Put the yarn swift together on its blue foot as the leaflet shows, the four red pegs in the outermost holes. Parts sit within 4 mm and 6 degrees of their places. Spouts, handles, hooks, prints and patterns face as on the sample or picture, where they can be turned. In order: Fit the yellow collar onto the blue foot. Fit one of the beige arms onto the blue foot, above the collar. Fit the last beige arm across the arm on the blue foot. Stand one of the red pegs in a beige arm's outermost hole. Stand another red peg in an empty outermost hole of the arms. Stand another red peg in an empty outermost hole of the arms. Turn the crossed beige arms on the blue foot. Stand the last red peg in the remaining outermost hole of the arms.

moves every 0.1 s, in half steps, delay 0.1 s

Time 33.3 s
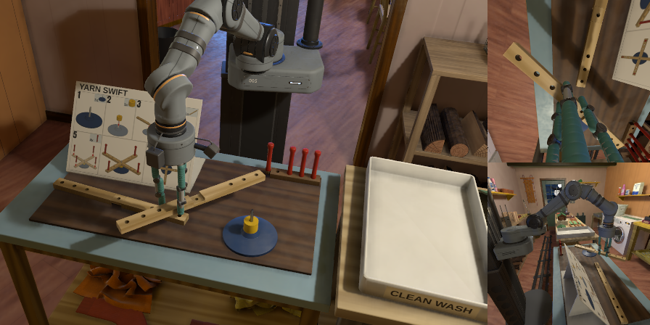C536 R474676446501600500442500581043e492575495

R578480473500464500500
R578482473499464498500
R581482472499466498500
R588482472499466498500
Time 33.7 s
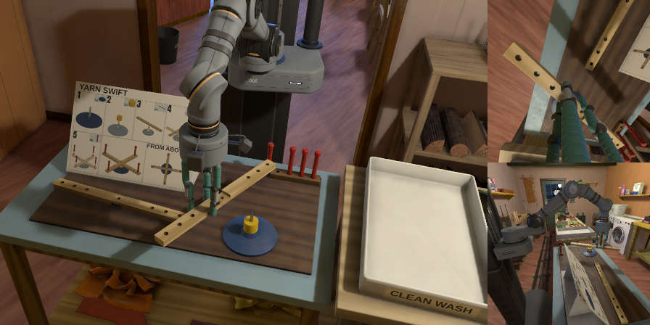C536 R491672440501600500422501562043e502574493

R588486472500466500500
R574496477500464500500
R557506481500464500500
R534514488499466498500
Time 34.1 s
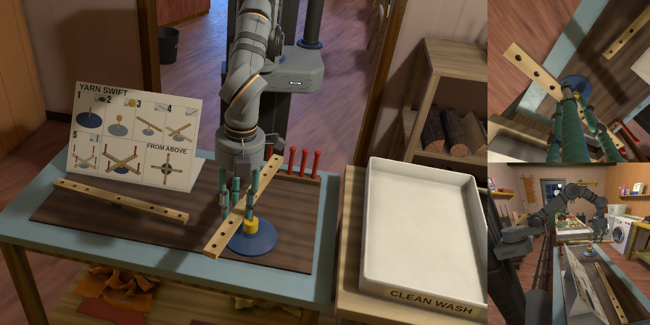C536 R509670435501600500408500538043e513575490

R519518494499470498500
R508512497499482498500
hold
hold
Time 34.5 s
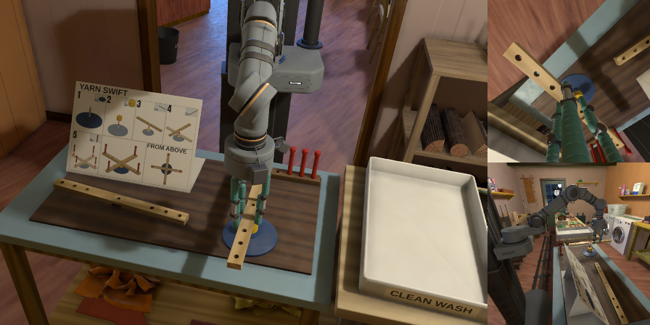C536 R513673433501600500402501521043e515577488

hold
R499504504503502501500
R498510507
R499514504
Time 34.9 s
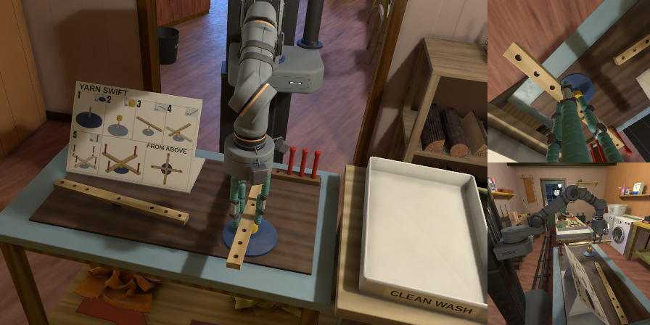C536 R513674434501600501402501522043e515577488

R501518502502500499500
R500524500
R500526500
R499526503
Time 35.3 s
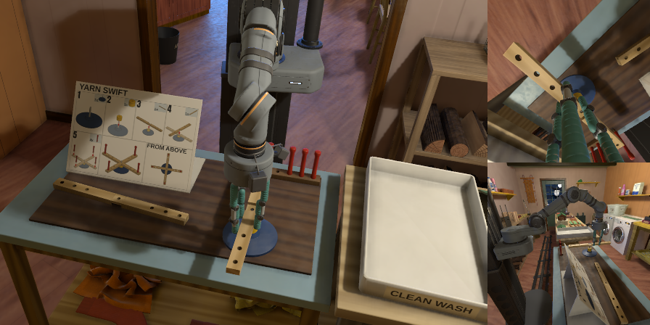C536 R513678434501600502402501522043e515579487

R498524507
R498522505
R498520505
R498512505
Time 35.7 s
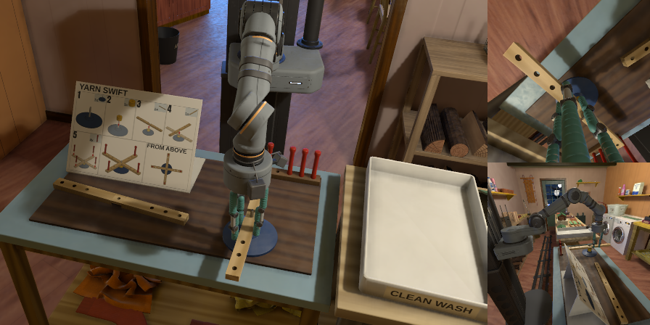C536 R513684434501600501403501522043e515581486

R498504505
hold
hold
R500498500500500500500
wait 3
R501500502500500500513
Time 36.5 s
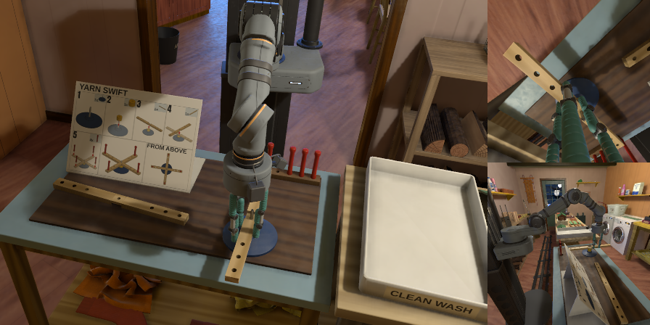C536 R512684434501600501403501522043e515582486

hold
hold
hold
hold
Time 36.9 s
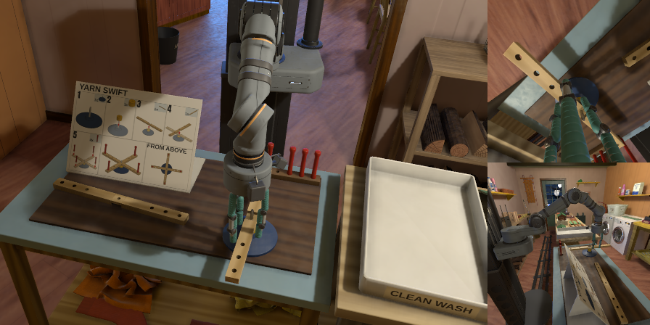C536 R513684435501600501403501522056e515582486

hold
R498494501
R498480501
R496470501502502499500
R491472505502508499500
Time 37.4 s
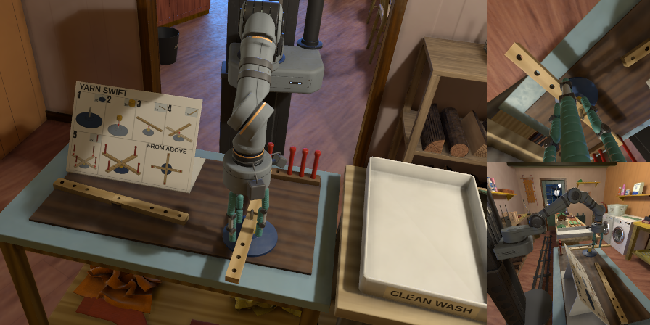C536 R512683435501600501403501522056e515581486

R479482512501518502500
R458490521501528502500
R440496529500534500500
R420502538500534500500
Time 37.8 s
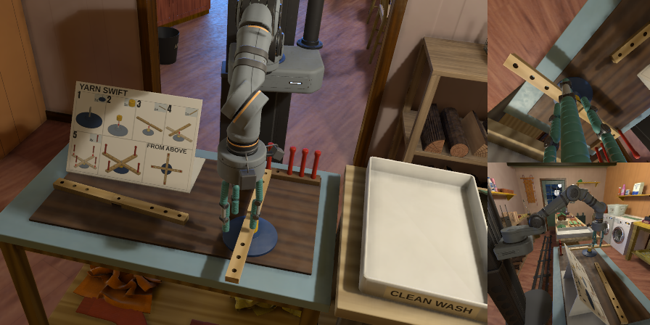C536 R508678437501600501406500535056e513577489

R412506541502534499500
R418506539502534499500
R426508536500534500500
R428508535501534502500
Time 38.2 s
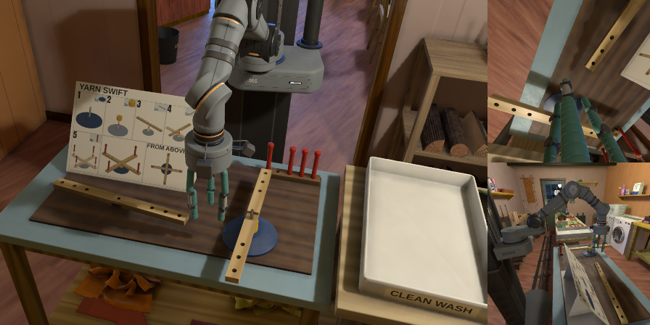C536 R490679445502600501419501558056e502574493

R426508536501534502500
R428510535500536500500
R427508534500536500500
R428508535501536502500
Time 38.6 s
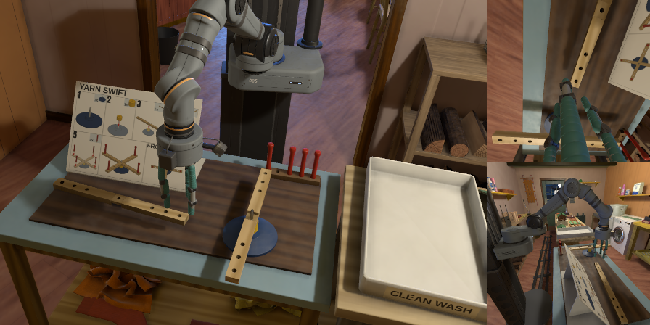C536 R474681453501600501437500578056e492573497

R428508535501536502500
R428508535500536500500
R427508534500536500500
R425510534503536501500
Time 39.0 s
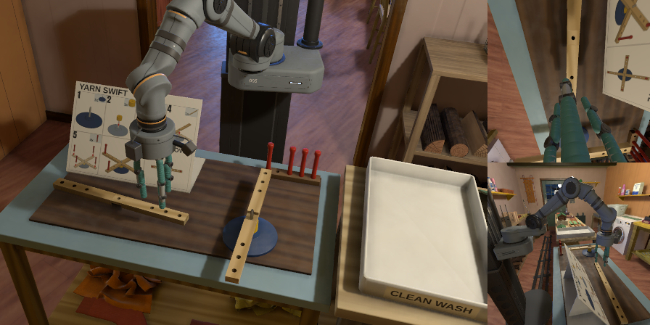C536 R458683461501600501461500592056e482574501

R428510535503534501500
R428508535500536500500
R426508536498534501500
R416510539499532503500
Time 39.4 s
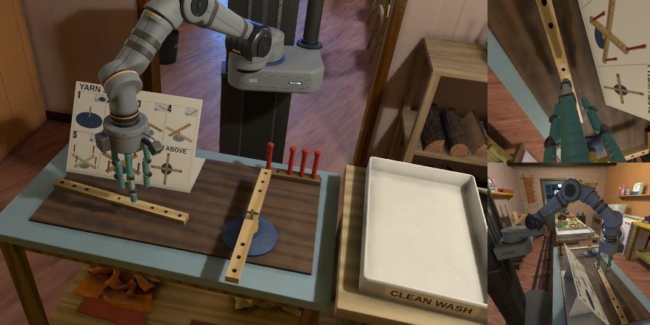C536 R441685468502600501488499599056e471577505

R414512540501532502500
R422514537500532500500
R436516530500534500500
R458516521501534502500
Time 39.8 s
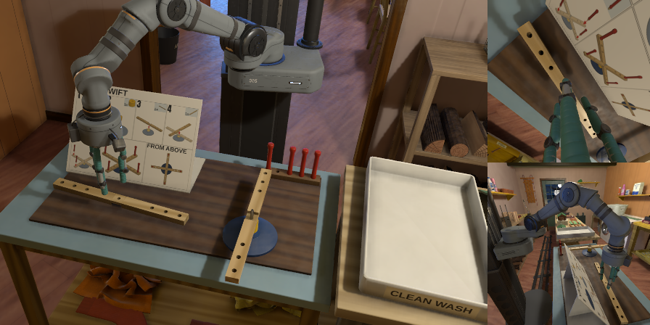C536 R424687477502600501513499599056e459582510

R478512510501528502500
R492506503501516502500
hold
hold
